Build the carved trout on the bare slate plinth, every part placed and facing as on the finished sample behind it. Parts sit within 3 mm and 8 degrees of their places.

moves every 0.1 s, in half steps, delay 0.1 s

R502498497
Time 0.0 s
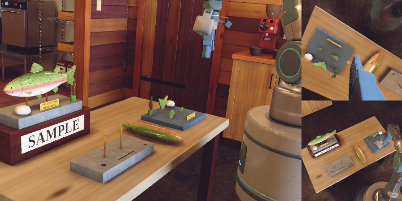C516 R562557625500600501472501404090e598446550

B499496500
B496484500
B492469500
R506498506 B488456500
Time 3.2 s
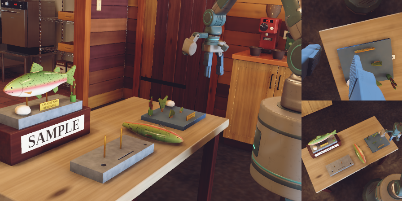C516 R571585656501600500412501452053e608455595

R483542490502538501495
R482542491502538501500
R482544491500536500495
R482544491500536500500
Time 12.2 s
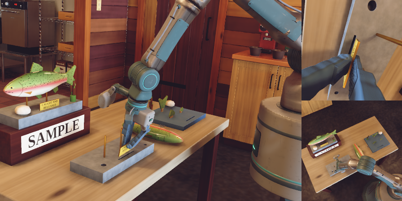C516 R490623530484598514416479549003e554482531

R503500499501500503500
R503500499
R503504499
R503506499
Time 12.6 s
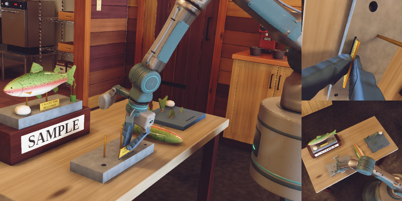C516 R490624530483597514416478549003e554482530

hold
R505500499
R505500499498500496500
R502500497495500492500
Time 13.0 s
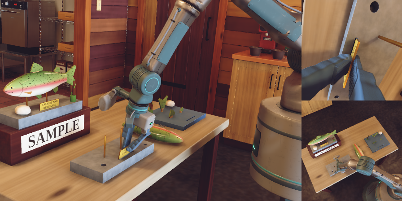C516 R490625529482597514416478549003e553483530

R500502500494500487500
R500502500492500486500
R501504503488500486500
R501504503486500489500
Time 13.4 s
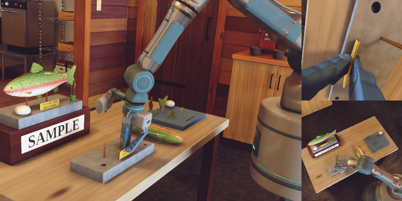C516 R490626529492599509414489550003e551486533

R501506503486500492500
R500504500490500494500
hold
hold
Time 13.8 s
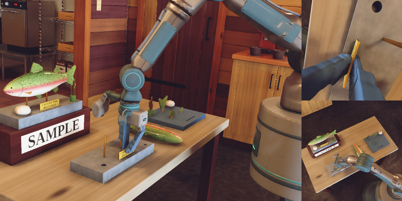C516 R490628529498600501414498550003e549488536

hold
R502496501
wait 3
R502498501500500500512
hold
R501498503
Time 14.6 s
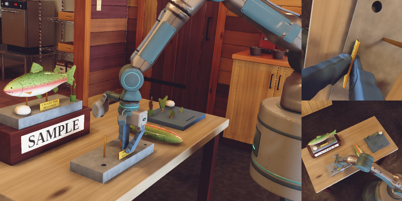C516 R489628530498600500414499551003e549488536

hold
hold
hold
R502492501
R501480503
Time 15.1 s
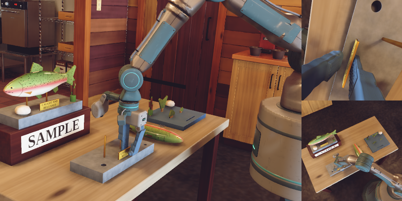C516 R489628530499600500414499551018e549489536

R501462503
R501436503
R502414504
R505402510
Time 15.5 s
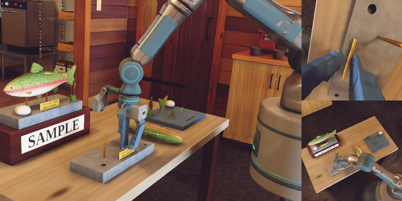C516 R489621530498600500414498551018e552484536

R510408527500496500500
R515428556501492498500
R521452582501490498503
R524478601500488500500
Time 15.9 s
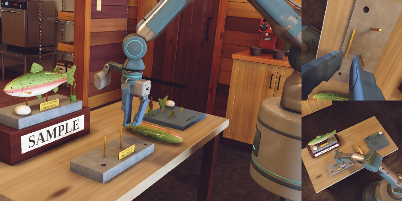C516 R491603536498600501412498548018e560472540

R528496608500488500507
R530502609501488498500
R529502606501486498505
R529502606500486500500
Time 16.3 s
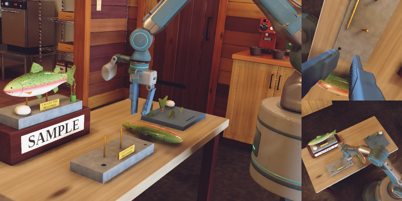C516 R496601558498600500408498540025e564469552

R528502608500488500504
R528502608501488498500
R527504607503486499504
R527504607502486501500
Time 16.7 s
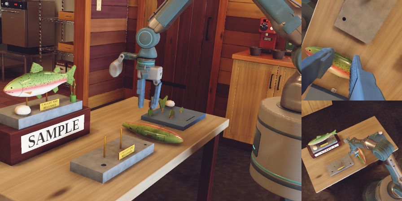C516 R501602581499600500405499531034e566469564

R527502607500488500504
R528502608500488500500
R528502605503486499504
R528502605503486499500
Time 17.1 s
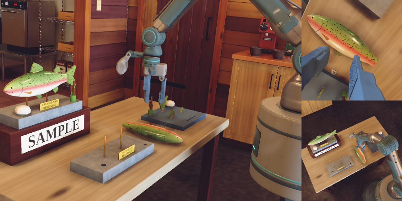C516 R506603604499600499402499521042e569471576

R528502605502488501504
R528502605502488501500
R528502605503486499505
R525502606503486499500
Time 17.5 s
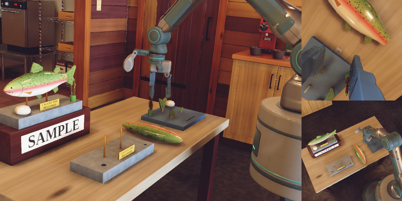C516 R512604627499600500401499512050e572474588

R528504605500488500504
R528502605500488500500
R528502605502488501504
R526502604503486499500
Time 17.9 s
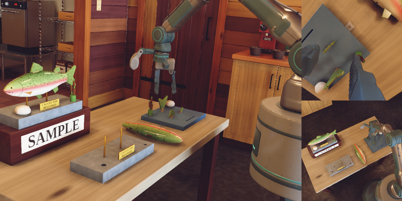C516 R517605650499600499400499502059e574481601

R526502604503486499504
R525502606502488501500
R526506604502488501500
R526518597502488501500
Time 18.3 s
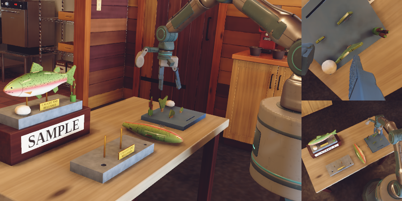C516 R523606672499600500400499492067e577491612

R522534581503490499500
R514556550503494499500
R505564522
R502552504502498501500
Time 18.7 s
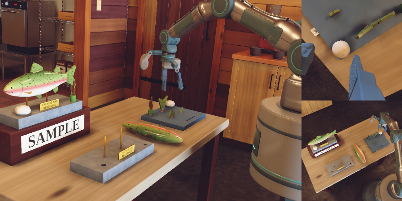C516 R527613690500600500401500484067e579506622

R501530498
hold
hold
R502496497
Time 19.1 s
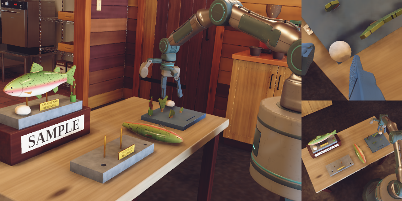C516 R527621691499600500401500483067e578511623

hold
R502500497
R501506494500502500500
R502520492501502498496
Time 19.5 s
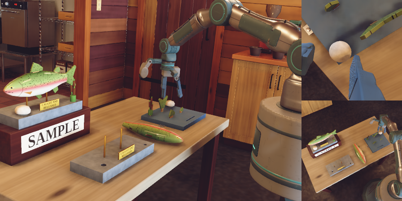C516 R527622691499600501401499484067e578511623

R502534492
R503540495500500500491
R504532498
R505518499
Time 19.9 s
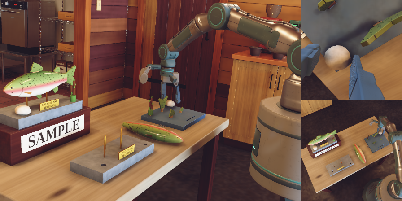C516 R527629690500600501401500484058e577515624

hold
hold
hold
R502498497502500501460
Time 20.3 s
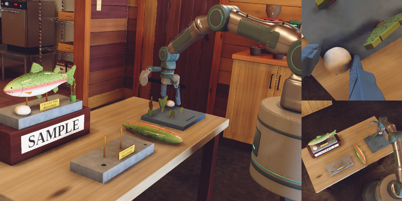C516 R528631690500600501401500484058e577517624

R502498497502500501460
R502496497500500500460
R501496498500500500490
R499490497500500500490
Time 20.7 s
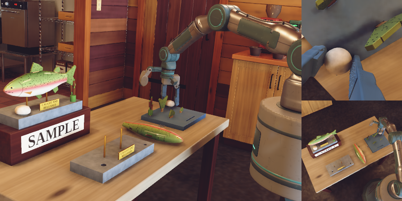C516 R528631690500600501401500484048e577517624

R499480497500500500490
R499460497
R499432497
R498408492
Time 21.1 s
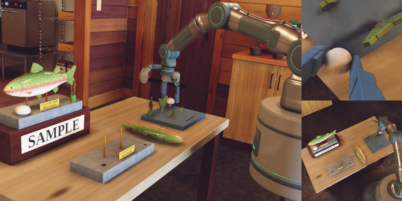C516 R528624690500600501401500484048e578512623

R496396479
R489406456500500500500
R479432427499500502500
R471460405499500502500
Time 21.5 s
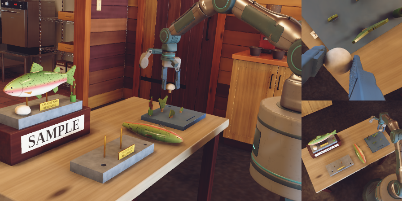C516 R526607684499600502401499484048e579499619

R468478394498500503500
R466488393
R469492393498500503500
R469492393498500503500
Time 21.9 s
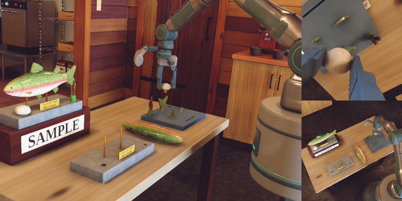C516 R518604662497600501401497484048e577486608

R467490392498500503500
R467490392498500503500
R467492392
R466492393498498503500
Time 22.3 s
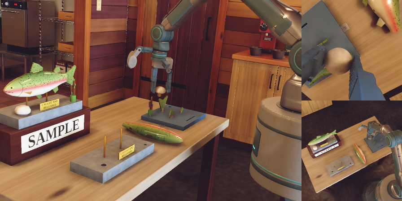C516 R511603640494600500401494485048e574478596

R466492393498498503500
R468492394500500504500
R469490393500500504500
R467490392498500503500
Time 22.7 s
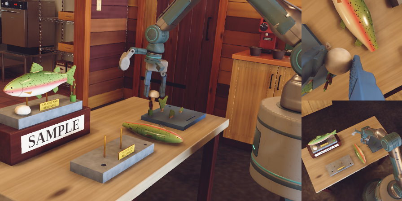C516 R504602618492600500402492484048e571473585

R466492393498500503500
R466494393498500503500
R466492393498500503500
R468492394498500503500
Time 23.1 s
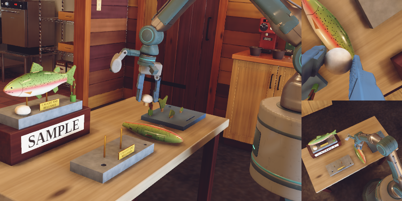C516 R497601595489599499402489485048e568470573

R468492394497500505500
R468492394
R468492394500498504500
R466492393500498504500
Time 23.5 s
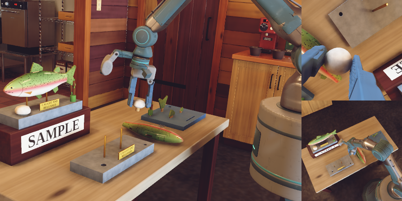C516 R489600572487599498402487485048e565469562

R465492395
R467492396498500503500
R467492396497500505500
R468492394497500505500
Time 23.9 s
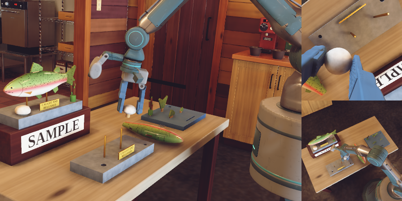C516 R482599550484599498403484484048e562470550

R469492397498500503500
R469494397500500504500
R467492396499500506500
R469498400
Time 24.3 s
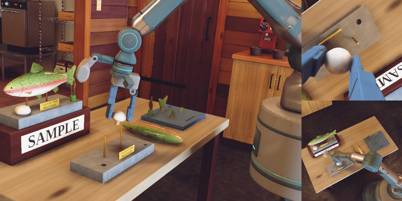C516 R475598528481598498403481485048e560473538

R472514411498500503500
R477534426498500503500
R485554451
R492566474498498503500
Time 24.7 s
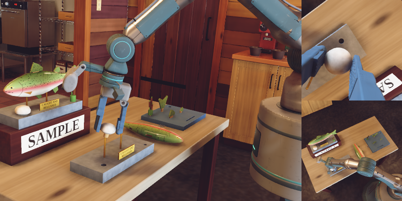C516 R469603509480598497403479485048e556480528

R501570491
R503562499
R503546502
R502526501
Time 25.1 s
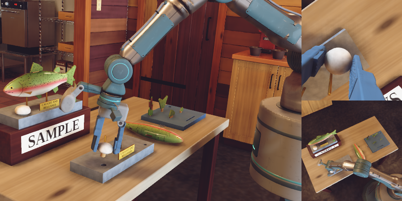C516 R468618507479598496404478484048e551489525

R503508502
hold
hold
hold
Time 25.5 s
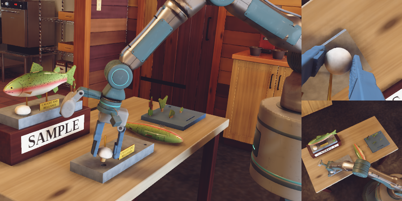C516 R468620507479598496404478484048e549491525

R502498501
R503500502
R503502502
R505502503
R506502501
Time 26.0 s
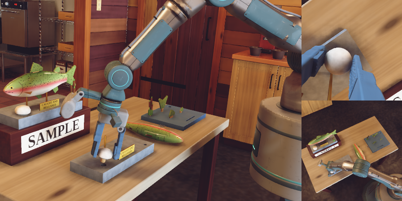C516 R468621507479598496404478484048e549492525

R506502501
R503504502
R502506501
R502504501
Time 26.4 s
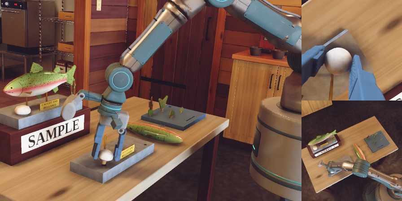C516 R469623507479598496404478484048e549492525

R504500500
R506498501
R506498501499502497500
R503498502501502494500
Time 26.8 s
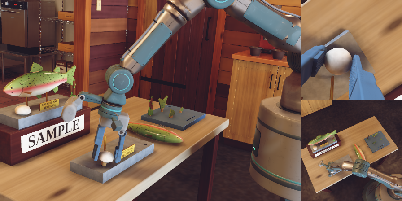C516 R469624507479598496403479485048e549493525

R502500501503500488500
R500504500503498483500
R497506501501500482500
R499508502500500484500
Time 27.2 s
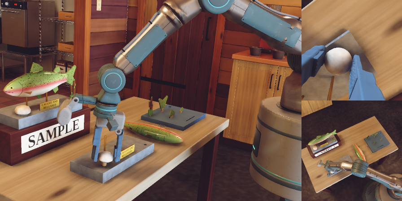C516 R469624507489599498402488484048e547497525

R499508502501500487500
R500506500502500489500
R500506500502500492500
R502508501
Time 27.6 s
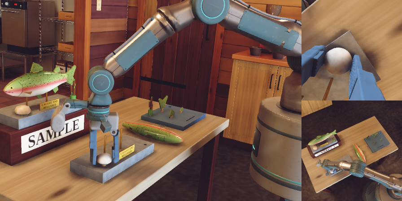C516 R468627507499600499401498484048e544504525

R502506501
R502502501
hold
hold
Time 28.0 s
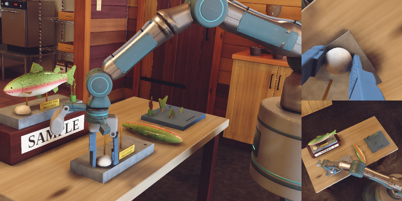C516 R468628507499600499401499484048e543506524

R502498501500500500516
hold
R500496500
hold
hold
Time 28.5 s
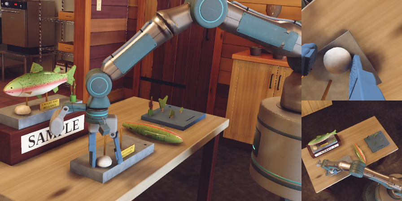C516 R468628507499600499401499484064e543507524

R502488501
R502474501
R502450501
R502426501
